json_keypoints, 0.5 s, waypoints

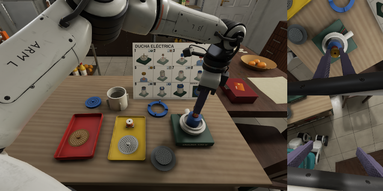R 301 -322 403, 0 0 -100, 0 -100 0, 128. L 546 13 149, 0 0 -100, 100 0 0, 25. Base. Head 27 41. Camera 146 38 509, 67 34 -66, 45 -89 0
{"right": {"points": [301.3, -321.8, 523.4, 301.3, -247.8, 403.4, 301.3, -395.8, 403.3]}, "left": {"points": [546.0, 13.0, 269.4, 568.7, 13.2, 149.4, 523.5, 13.5, 149.4]}, "base": [0.0, 0.0, 0.000], "head": [0.470, 0.714]}

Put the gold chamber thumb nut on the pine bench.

{"right": {"points": [300.3, -321.9, 523.6, 300.3, -247.8, 403.6, 300.3, -395.8, 403.6]}, "left": {"points": [526.7, 85.4, 257.1, 533.7, 78.3, 137.1, 519.4, 92.2, 137.2]}, "base": [-0.1, 0.0, 0.000]}
